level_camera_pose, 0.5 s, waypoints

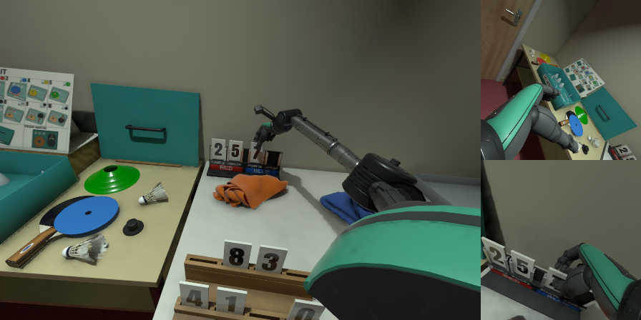R 104 362 743, -33 94 10, 4 -10 99, 19, tips 15 30 124, 24 64 126, 7 64 126, -10 42 62, -22 39 57. L -531 199 -37, 37 22 90, 93 -10 -36, 96, tips 15 12 123, 21 -106 124, 4 -106 125, -13 -107 122, -28 -104 102. Base. Head -42 26. Camera 518, 4 51 86, 100 -9 0
R526590436467594510504490599019t500500500i500500500m500500500r500500500l500500500 L367550241537522590593490464096t500500500i500500500m500500500r500500500l500500500 B500500500 E500500

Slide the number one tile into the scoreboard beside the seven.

R518579423467594509503491600020r500500502l500500502 E503501
